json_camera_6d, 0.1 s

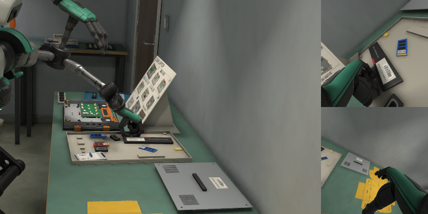R -218 -168 1307, -8 96 27, 99 10 -4, 96, tips 15 -12 123, 21 106 124, 4 106 125, -13 107 122, -28 104 102. L -121 130 1915, -8 96 27, -97 -1 -24, 1, tips 18 -34 105, 18 -58 107, 6 -43 67, -10 -40 60, -21 -40 54. Base. Camera 658, 8 -96 -27
{"right": {"position": [-0.218, -0.168, 1.307], "rotation": [0.069, -0.268, 0.961, 0.994, 0.097, -0.044], "gripper": 0.096, "thumb": [0.015, -0.012, 0.123], "index": [0.021, 0.106, 0.124], "middle": [0.004, 0.106, 0.125], "ring": [-0.013, 0.107, 0.122], "little": [-0.028, 0.104, 0.102]}, "left": {"position": [-0.121, 0.130, 1.915], "rotation": [0.227, 0.285, -0.931, -0.971, -0.013, -0.240], "gripper": 0.001, "thumb": [0.018, -0.034, 0.105], "index": [0.018, -0.058, 0.107], "middle": [0.006, -0.043, 0.067], "ring": [-0.010, -0.040, 0.060], "little": [-0.021, -0.040, 0.054]}, "base": [0.000, 0.000, 0.000]}

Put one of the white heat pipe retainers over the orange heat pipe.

{"right": {"position": [-0.218, -0.168, 1.308], "rotation": [0.069, -0.268, 0.961, 0.994, 0.097, -0.044], "gripper": 0.096, "thumb": [0.015, -0.012, 0.123], "index": [0.021, 0.106, 0.124], "middle": [0.004, 0.106, 0.125], "ring": [-0.013, 0.107, 0.122], "little": [-0.028, 0.104, 0.102]}, "left": {"position": [-0.120, 0.130, 1.915], "rotation": [0.227, 0.285, -0.931, -0.971, -0.014, -0.241], "gripper": 0.000, "thumb": [0.018, -0.037, 0.104], "index": [0.019, -0.055, 0.106], "middle": [0.006, -0.044, 0.065], "ring": [-0.010, -0.041, 0.058], "little": [-0.021, -0.041, 0.053]}, "base": [0.000, 0.000, 0.000]}
